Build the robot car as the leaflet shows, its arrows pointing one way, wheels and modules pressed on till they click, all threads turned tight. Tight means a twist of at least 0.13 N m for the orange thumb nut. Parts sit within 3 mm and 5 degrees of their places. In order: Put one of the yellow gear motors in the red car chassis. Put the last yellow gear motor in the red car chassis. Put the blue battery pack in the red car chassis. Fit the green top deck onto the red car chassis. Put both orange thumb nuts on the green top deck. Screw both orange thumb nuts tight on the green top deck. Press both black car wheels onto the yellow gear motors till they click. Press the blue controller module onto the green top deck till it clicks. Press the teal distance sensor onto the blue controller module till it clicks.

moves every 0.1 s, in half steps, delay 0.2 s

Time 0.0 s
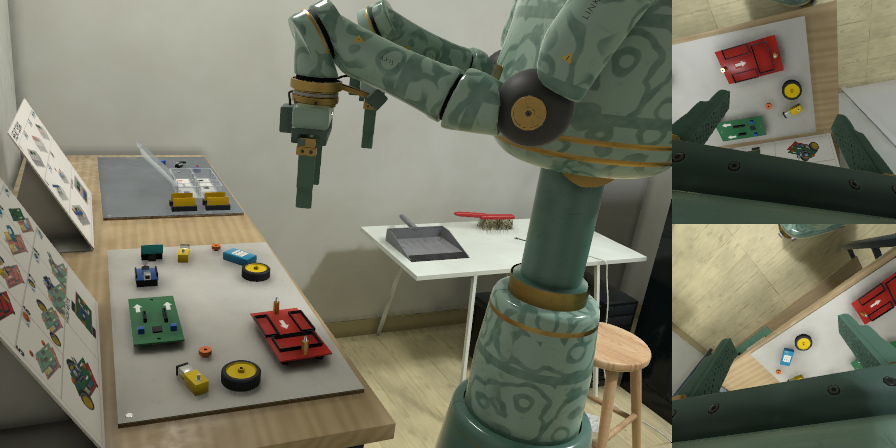C520 R525566552500600500493500400110e593528570 L500568464500600501494501400110e566528435

hold
R499498498
R489494493501494502500
R475488484501488508500e479494508
R460480474501480513500e468490517
R447470467502472516500e454484520
R436464460505464519500e443478524
R429458454507458523500e433470527
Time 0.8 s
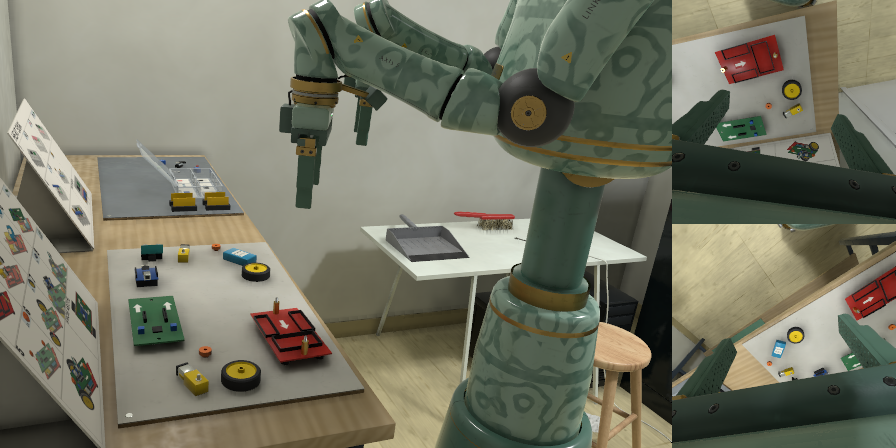C520 R518563548493600501505501400110e586526573 L500568464500600501494501400110e566528435

R428454452510452526500e429460533
R427452455513448527500e426450537
R429452461517444528500e425440539
R433454470521442528500e428430542
R436456484526442529500e433420545
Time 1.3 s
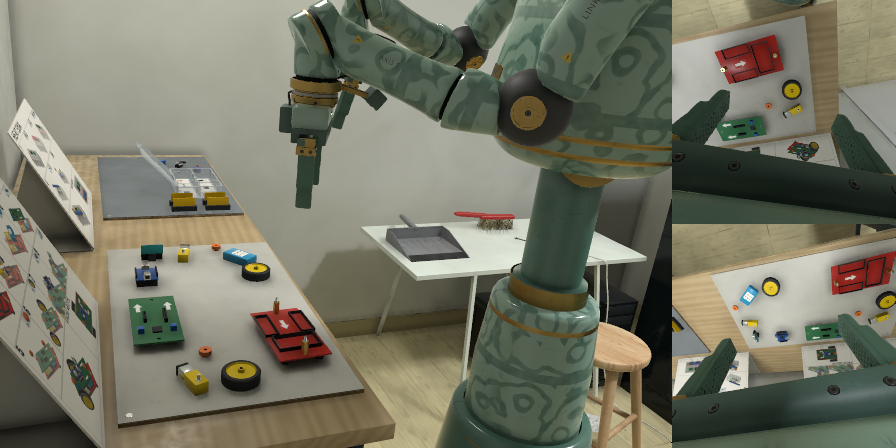C520 R499551535470595503545517412110e566515581 L500568464500600501494501400110e566528435

R442462499529444525500e442414545
R446466514532446522500e452410544
R450470532534448521500e463406544
R457472544535454519500e476408543
R463474555534460515500e487414539
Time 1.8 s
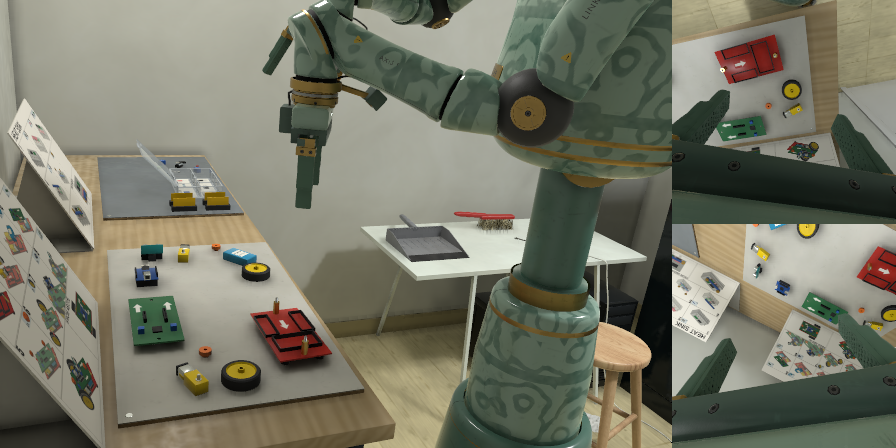C520 R483541533448585505572547449110e554497590 L500568464500600501494501400110e566528435

R468476561532464511500e497418537
R474478566529468508500e504426533
R481480563526474507500e509436529
R486482559522478507500e511446524
R491486548517484504500e511460517 L502498499
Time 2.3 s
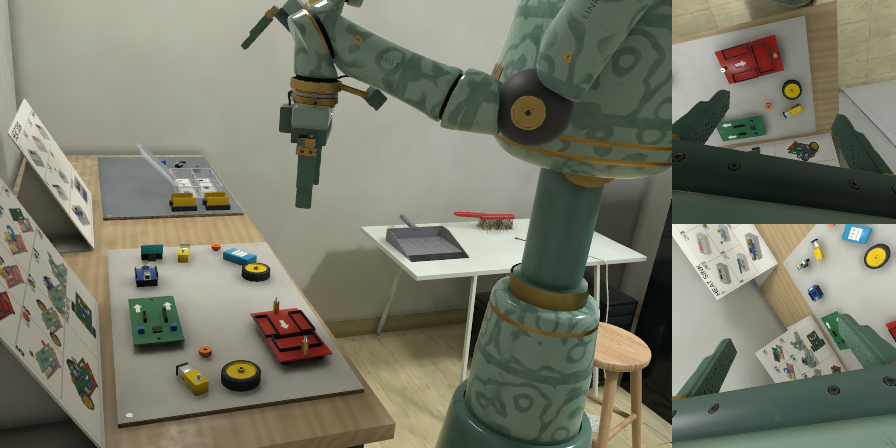C520 R473534550434574509575567500110e551471602 L500568464500600501494501400110e566528435

R494488541513488501500e509470512
R496492529511492500500e508478510
R499494515e504488505
Re500496500
R500500500500500500500
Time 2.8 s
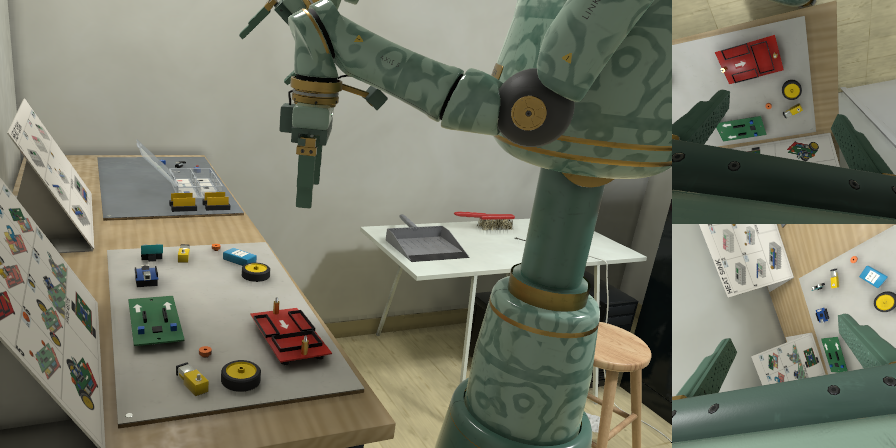C520 R470531561430571510571567519110e554463605 L500568464500600501494501400110e566528435

R500500500
hold
hold
hold
L500492483503494497472
L498482462506488493500e496502491
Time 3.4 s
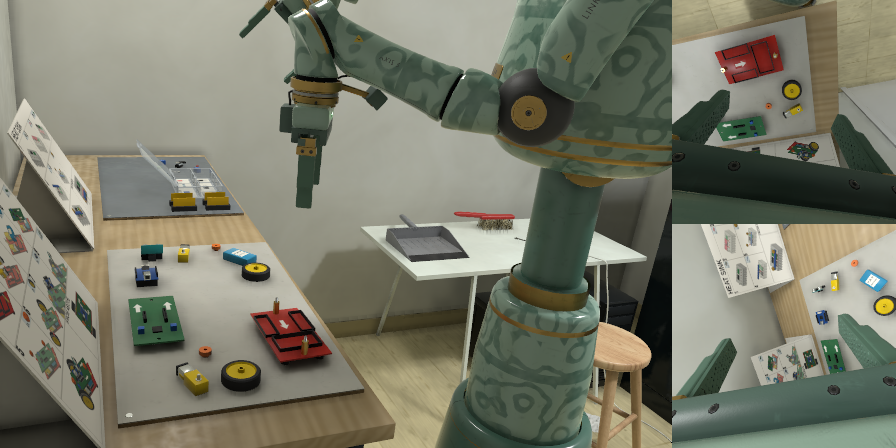C520 R470531561430571510571567519110e554463605 L500568464500600501494501400110e566528435

L497472441509480490500e493500488
L497464424512476487500e487496494
L498466426511476485500e481494479
L494468434510478488500e466494404
L493468432508478486500e457482347
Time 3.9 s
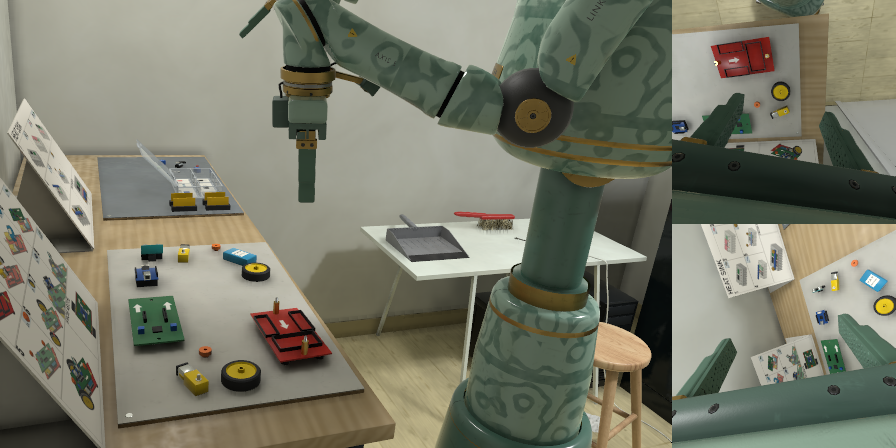C520 R470531561430571510571567519110e554463605 L499562450508599510510509401082e563527432

L497464420508476482500e458460334
L498458411511472479500e462442339
L497456407513470478500e471428355
L498456409512470476500e478420376
L497454407510470475500e482414391
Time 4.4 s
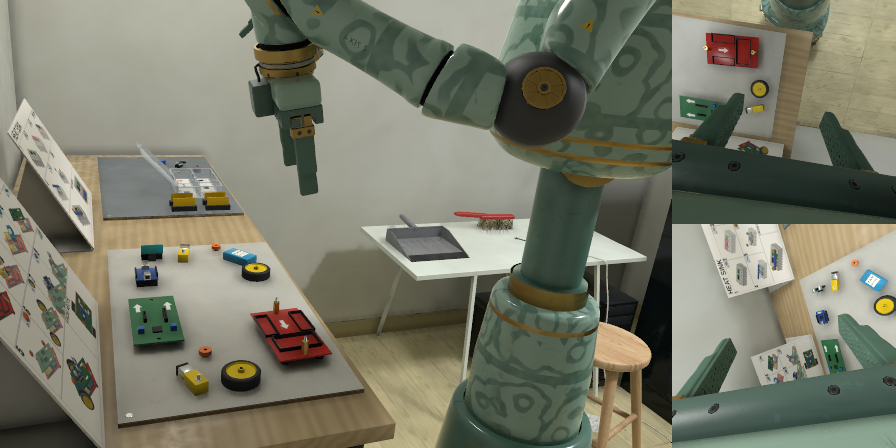C520 R470531561430571510571567519110e554463605 L498553432518597519531513406082e555520399

L497456407508472476500e487420415
L495456408508472476500e488428436
L495456408507472474500e487428449
L497458413505476474500e483430461
L497460420504478477500e483434472
